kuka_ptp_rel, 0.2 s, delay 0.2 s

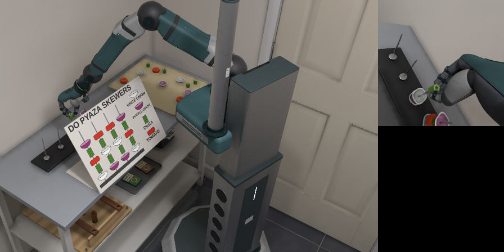R joints -43 52 93 -2 0, 517 443 150, 0 0 -100, 73 68 0, 11, tips 16 29 124, 21 58 126, 4 53 124. Torso joints 767. Base. Camera -851 987 1345, 56 -50 -66, -63 -78 5

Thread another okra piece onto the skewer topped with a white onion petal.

PTP_REL {A1 -0.06, A2 3.60, A3 -4.82, A4 4.86, A5 0.05}
GRIP(0.0)
